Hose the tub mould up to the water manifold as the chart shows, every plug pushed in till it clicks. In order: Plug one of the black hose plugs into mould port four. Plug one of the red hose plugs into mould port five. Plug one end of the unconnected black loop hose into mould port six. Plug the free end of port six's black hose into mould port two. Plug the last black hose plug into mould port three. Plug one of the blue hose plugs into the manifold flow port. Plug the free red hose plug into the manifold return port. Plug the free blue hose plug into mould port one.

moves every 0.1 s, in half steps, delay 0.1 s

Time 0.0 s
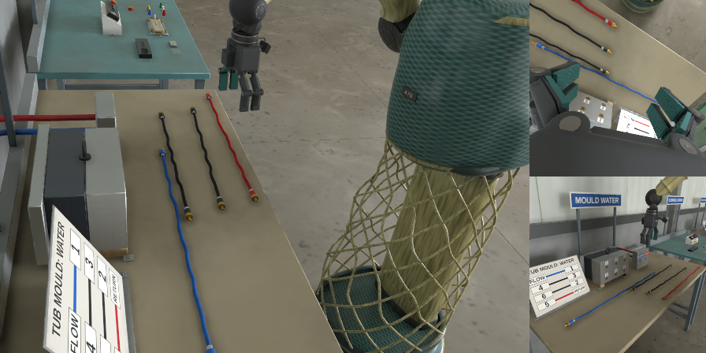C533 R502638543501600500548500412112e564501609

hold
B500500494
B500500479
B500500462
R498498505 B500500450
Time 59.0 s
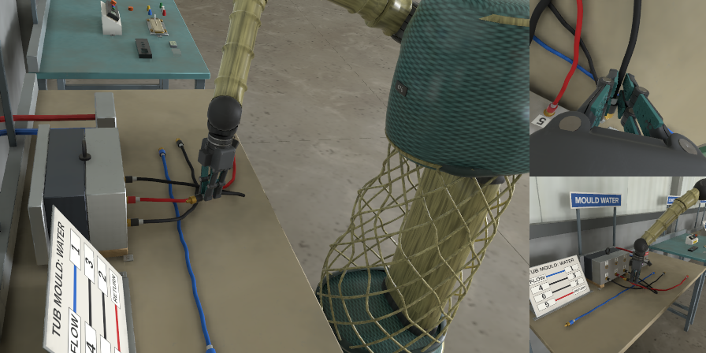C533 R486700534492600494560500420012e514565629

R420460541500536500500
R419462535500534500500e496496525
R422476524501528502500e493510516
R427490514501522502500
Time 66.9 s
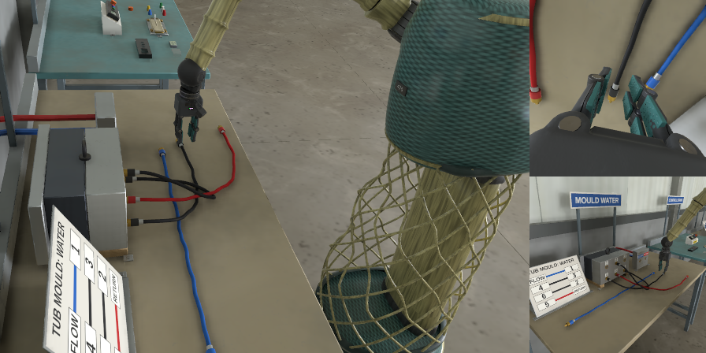C533 R461717630495600508409499459032e514556664

R500516504
hold
hold
hold
hold
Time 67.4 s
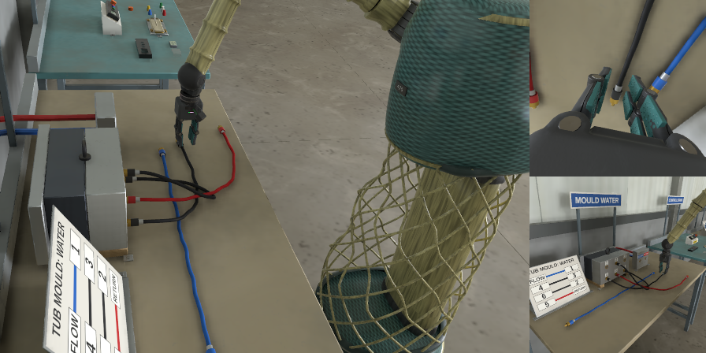C533 R461719631495600508409499460032e513558664

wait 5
R502498499
hold
hold
hold
R498512497500500500490e494514501
R494526494e489526497
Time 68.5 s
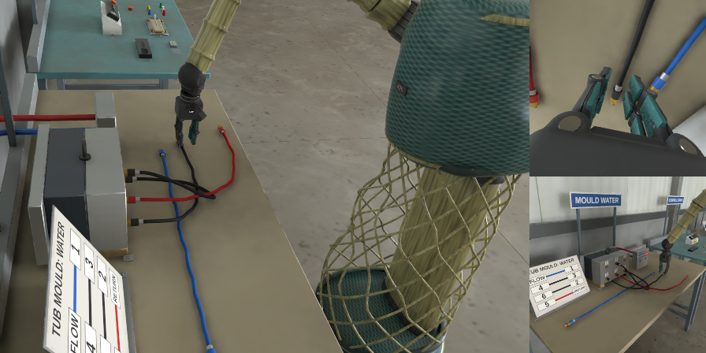C533 R461719630495600508409499460032e513559664

R493538495e487532489
R495540496e488532486
R498530497e490526490
R501518497
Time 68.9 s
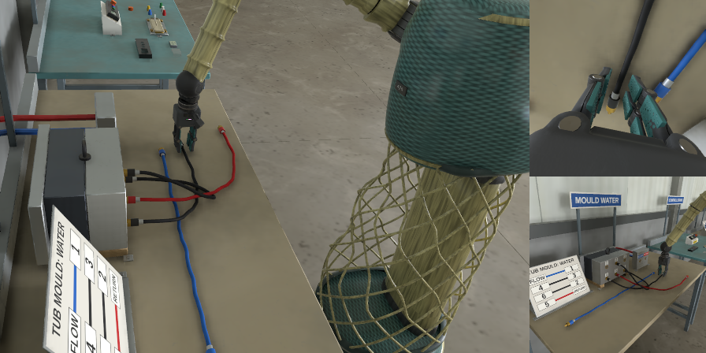C533 R460727630496600508409499460022e510565662

R502508499
hold
hold
R502504499500500500478
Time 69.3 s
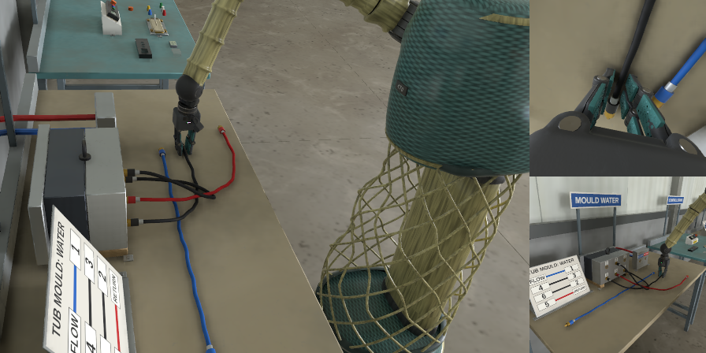C533 R460728630496600508409499460022e510566662

hold
hold
hold
hold
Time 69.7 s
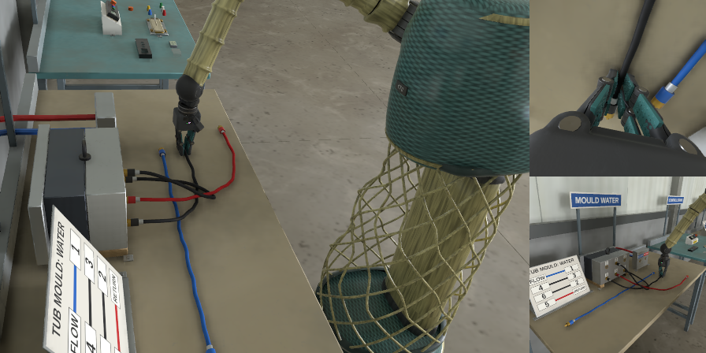C533 R460728629496600508409499460012e510566662

hold
hold
hold
R500486500
R501468497500498500500
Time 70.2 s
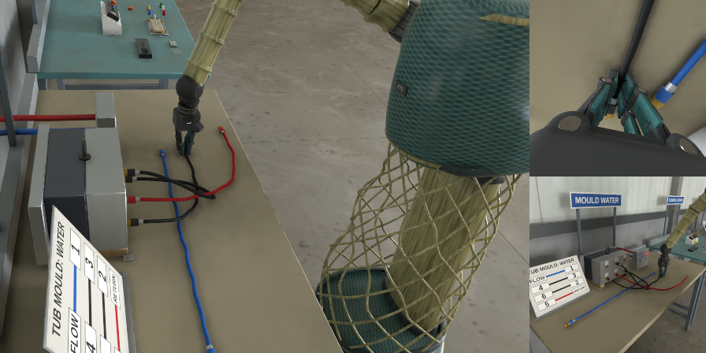C533 R460728629496600508409499460012e510565662

R501448490500488500500
R503438480502478499500e517460518
R500440468502470499500e513468515
R501454461502466499500e509478508
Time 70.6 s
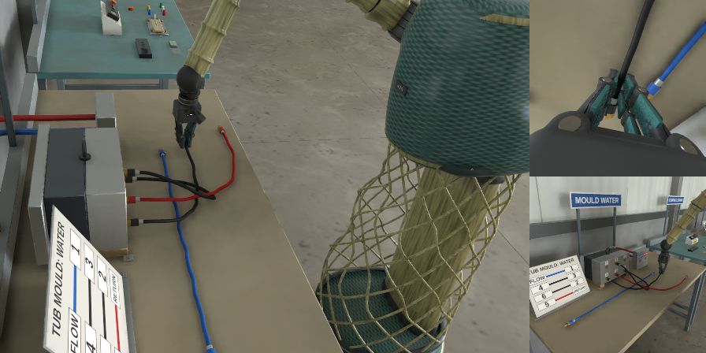C533 R460717626495600508414499449012e514557664

R498464453500466500500e507486501
R498470448500466500500e504492495
R499472445500464500500e502496495
R499472445500464500500e501498493
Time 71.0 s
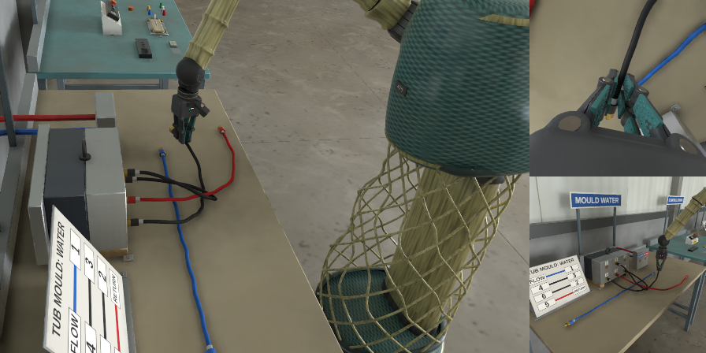C533 R460709616493600506431500428012e515555664

R499476445500466500500e501498493
R499476445500466500500e499502494
R501476444500464500500e498502492
R501476444500464500500e498502492
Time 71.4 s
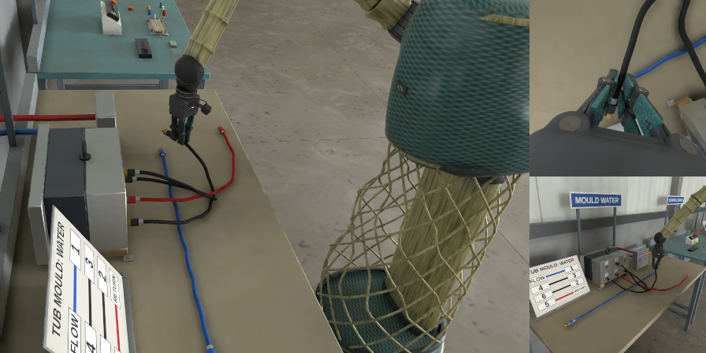C533 R459704604492600504452500412012e515555662

R499476445500466500500e498504492
R499476445500466500500e498506492
R499476445500464500500e498506492
R501476444500464500500e497506490
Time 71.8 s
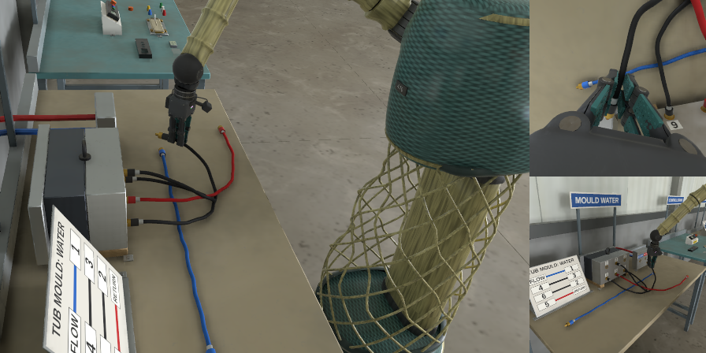C533 R459698592491600502478500403012e514556660

R500476443500464500500e496508489
R498474444500466500500e498508488
R496476445500466500500e495512487
R490480446500466500500e492518486
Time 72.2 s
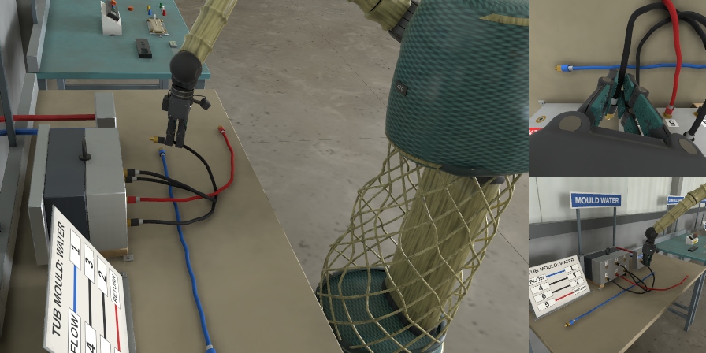C533 R459693580491600500505500400012e513558657

R477486447498468501500e490526483
R468494452498472501500e488532479
R466498464500482500500e489530481
R469504478501492502500e491526484
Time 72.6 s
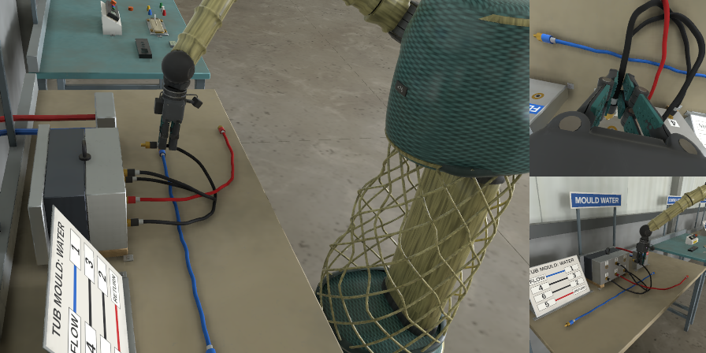C533 R453691569492600498527500404012e511564653

R474506487
R482506492
R489502497
hold
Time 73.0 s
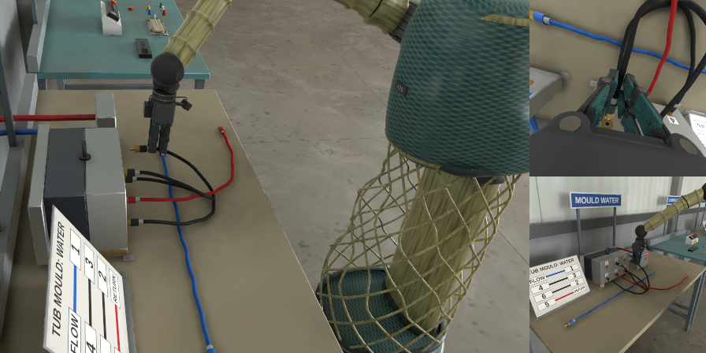C533 R448692566491600498529500404012e510568650

hold
hold
hold
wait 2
R494500494
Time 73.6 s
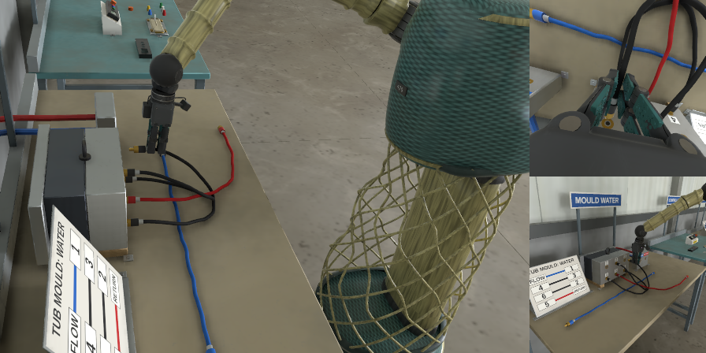C533 R448692566491600498529501404012e510567650

R486502487
R482504485
R483504487
R488502491
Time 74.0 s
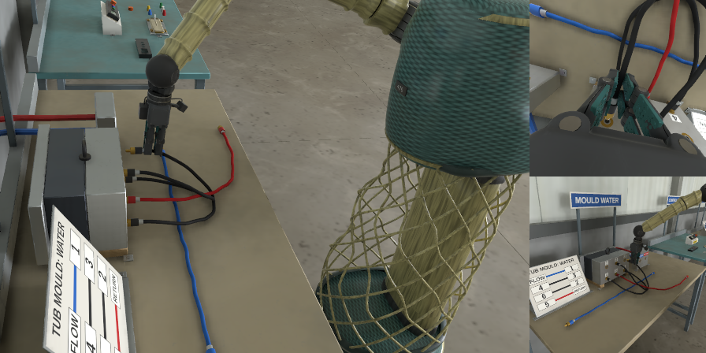C533 R445693564491600498529501404012e509570647

R490502494
R491504496
R489502497
R489500497
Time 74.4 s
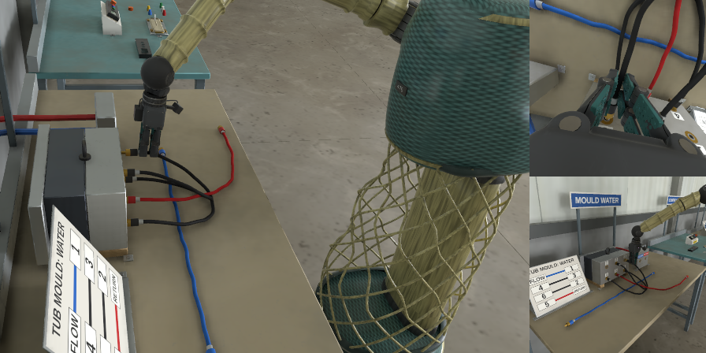C533 R442694563491600498529501404012e509572646

R492496498
hold
hold
hold
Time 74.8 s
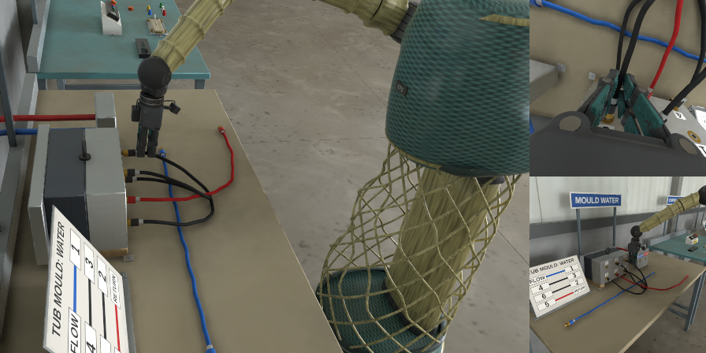C533 R441694563491600498529501404012e508573646

R488496495
R483496494
R480496493
R480496493
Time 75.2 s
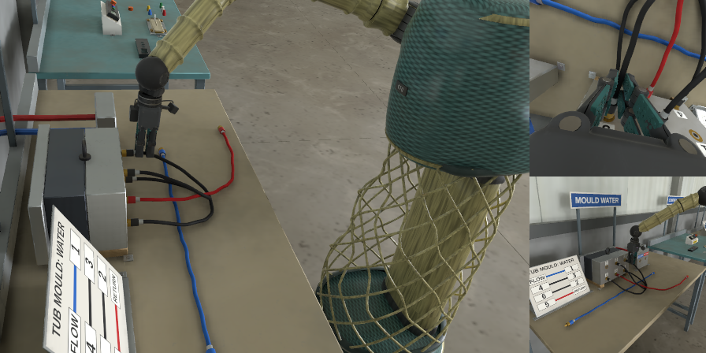C533 R440694562492600498529501404012e508575644

R480496493
hold
R486498496
hold
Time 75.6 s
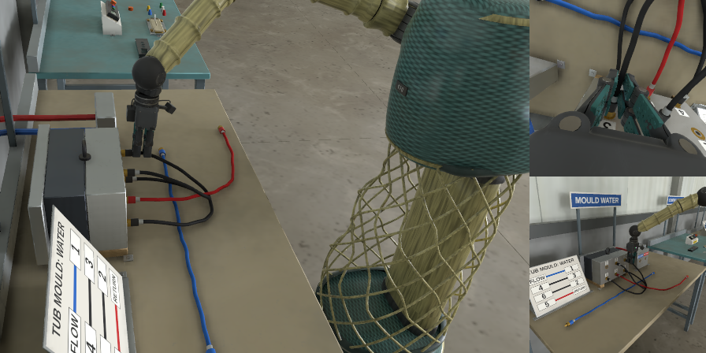C533 R438694562492600498529501404012e508575644

hold
R499496498e499498507
R505498502
hold
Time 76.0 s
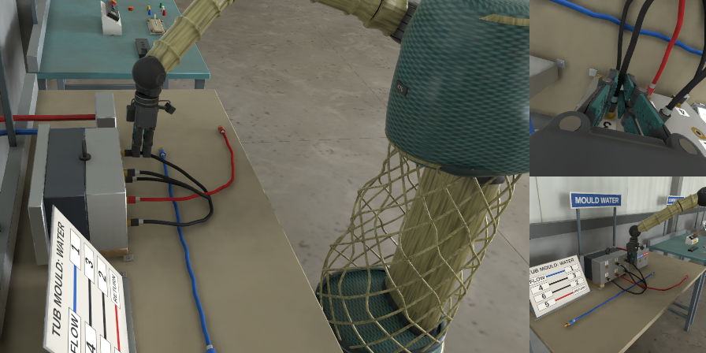C533 R438694562491600498529501404012e508575645

R507496501
hold
hold
R507496501500500500520
hold
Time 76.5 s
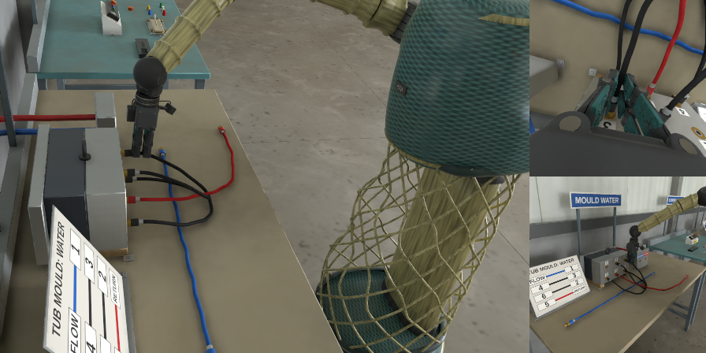C533 R438694562491600498529500404014e508575645

hold
hold
hold
hold
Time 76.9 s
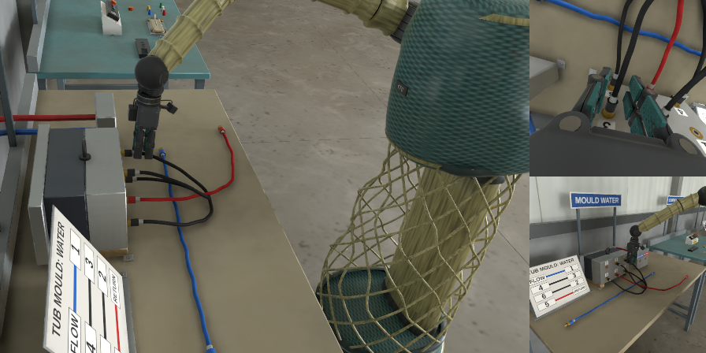C533 R439694562491600498529500404032e508574645

hold
hold
R503484501
R507468505500502500500
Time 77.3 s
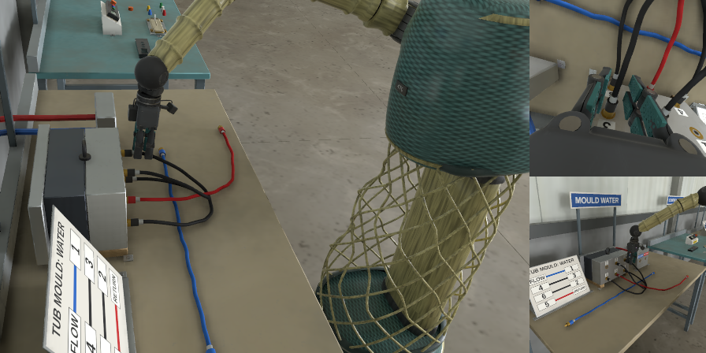C533 R439693562491600498529500404032e508573645

R514450513500508500500
R519444521500518500500
R515460531500526500500e512460525
R511486540499532498500
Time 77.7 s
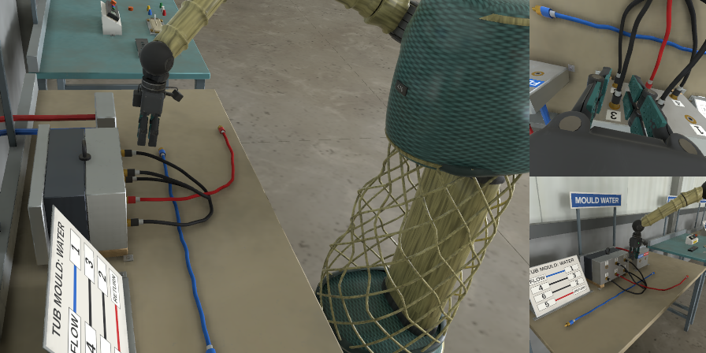C533 R442682566490599499517500401032e511564650

R507508544499536498500
R504514544500536500500
R507520540500536500500
R508524539500536500500e501496511
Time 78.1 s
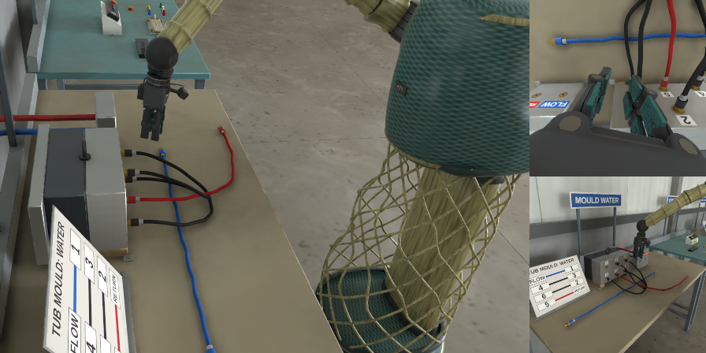C533 R444685576490600501489500401032e512560653

R506526538500534500500
R504528539499534498500
R504528535499536498500
R505528534500536500500
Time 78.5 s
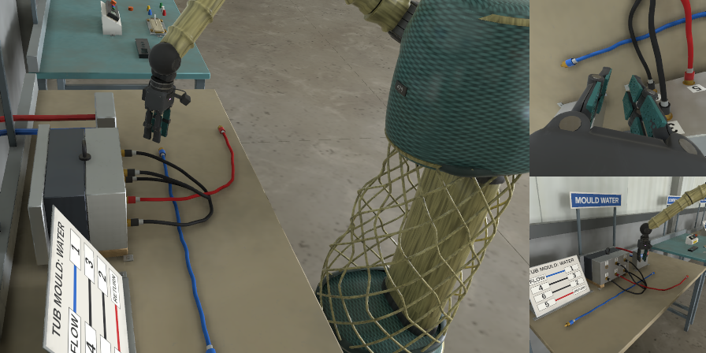C533 R445692585491600503463499407032e512560654

R505528534500534500500
R506528535500534500500e499502503
R506530538500536500500e498504504
R505530536500536500500e498502501
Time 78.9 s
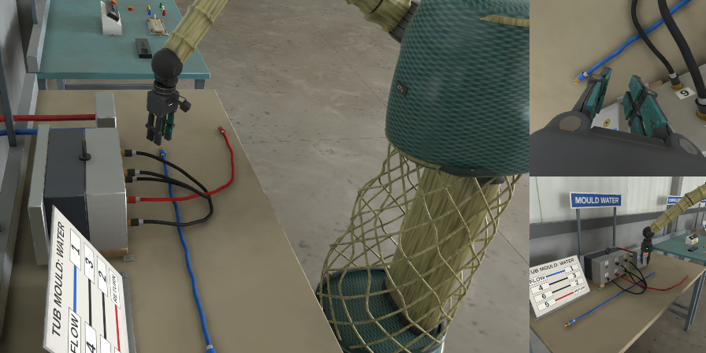C533 R446698592492600505439499420032e512560655

R505528536500534500500e499502498
R506528535500534500500e499504498
R506528535500536500500e497506499
R505530536500534500500
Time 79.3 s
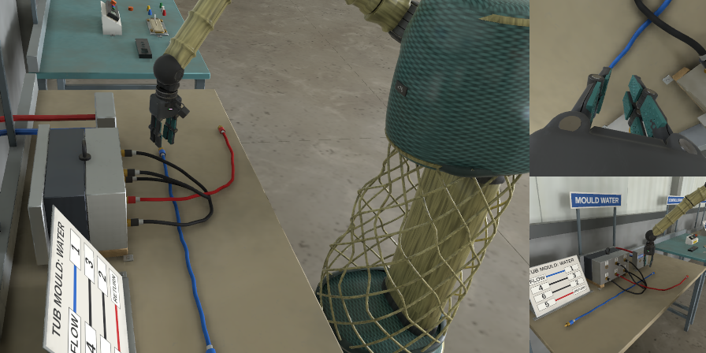C533 R447705601494600507420499440032e512561654

R505530534500534500500
R505532534500534500500
R505536534500534500500
R505540529500530500500e492522498
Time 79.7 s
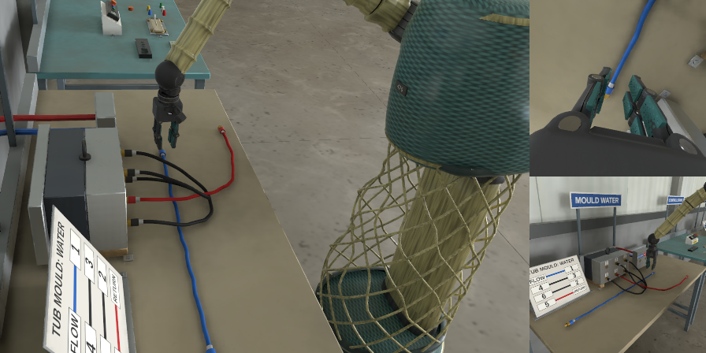C533 R448712608496600508407499463032e511563653

R502538520500520500500
R501532511
R501516502
hold
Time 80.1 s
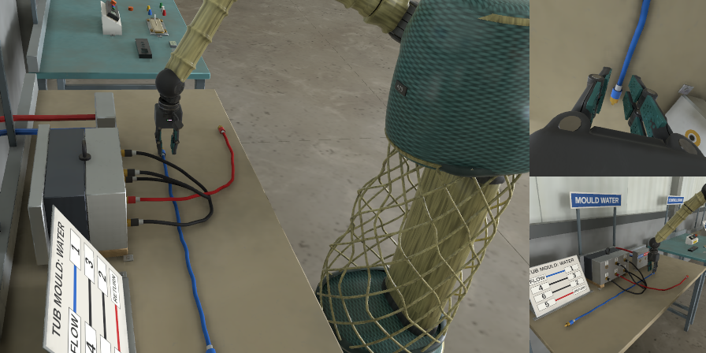C533 R448719611497600508404499471032e510567653

hold
hold
hold
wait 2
R498512497500500500490
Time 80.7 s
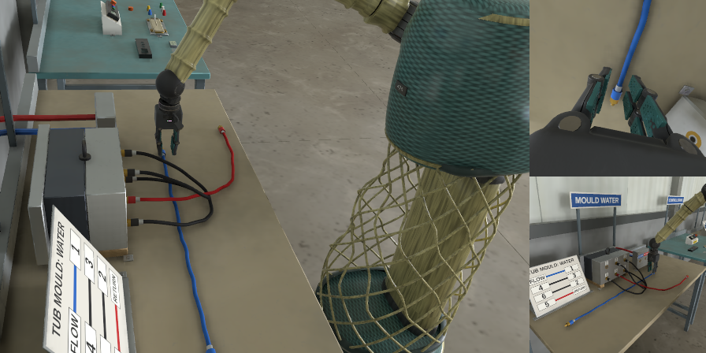C533 R448719611497600508404499471032e510567653

R493526495
R491536496
R494538497
R499532498e492528498
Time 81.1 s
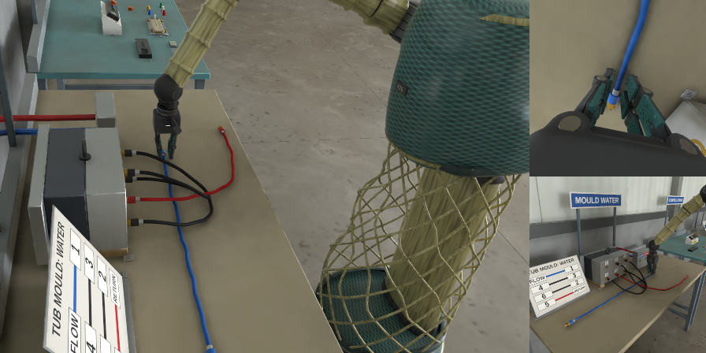C533 R447725610497600508404500471022e508573650

R500520500
hold
hold
hold
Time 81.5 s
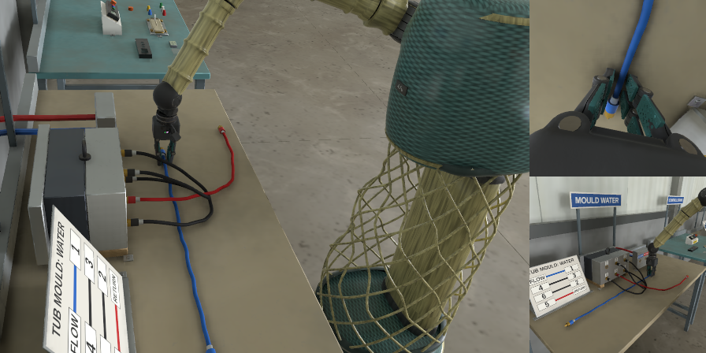C533 R447728610497600508404499471022e507575651

R500502500500498500478
hold
hold
hold
hold
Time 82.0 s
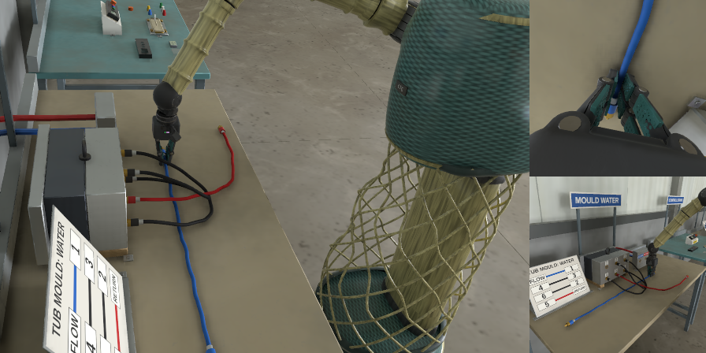C533 R447728610497600508405499470012e507575651

hold
R502486499
R502470499500498500500
R500464500500486500500
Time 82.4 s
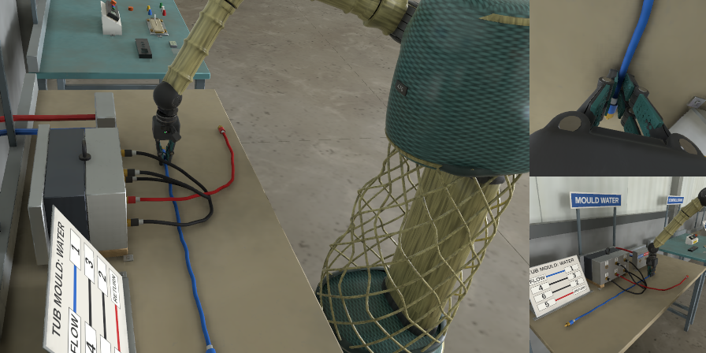C533 R447727610497600508405499470012e508573651

R499468503500472500500
R498472504501466502500
R498476505502464499500e504488528
R498480505502464499500e502494531
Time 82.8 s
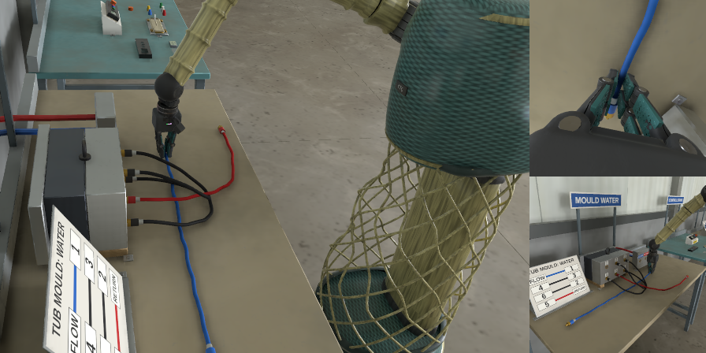C533 R447720611494600507413499451012e509569656

R498478505500464500500e502492531
R497478506500466500500e503492530
R498480508500466500500e503494530
R496482509500464500500e503496533
